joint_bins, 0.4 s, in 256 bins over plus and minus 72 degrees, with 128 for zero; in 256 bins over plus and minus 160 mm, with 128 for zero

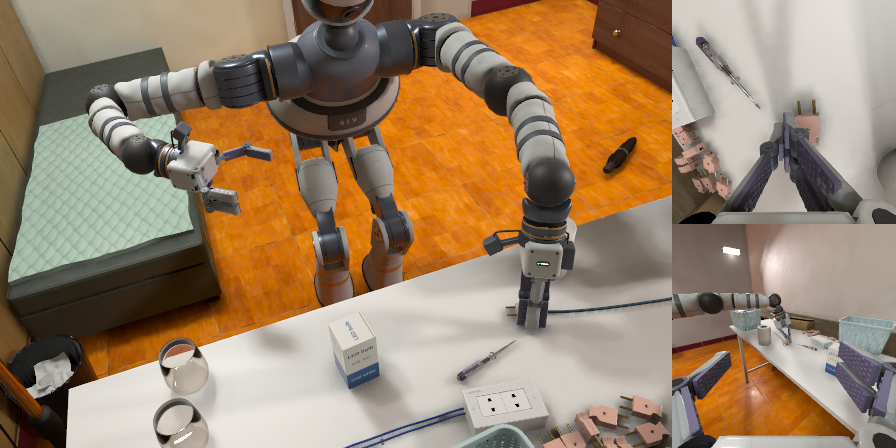R joints 138 107 79 130 -15 -33 104, 401 -234 205, 56 83 -7, 83 -56 -2, 120. L joints 128 10 82 31 100 70 -96, 690 143 19, 29 -15 -94, -85 41 -33, 0. Torso joints 243. Camera 1192 -226 766, -74 11 -66, 24 97 -11

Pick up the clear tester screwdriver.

128 128 128 128 128 128 128 255 132 123 129 118 130 133 134 0 128
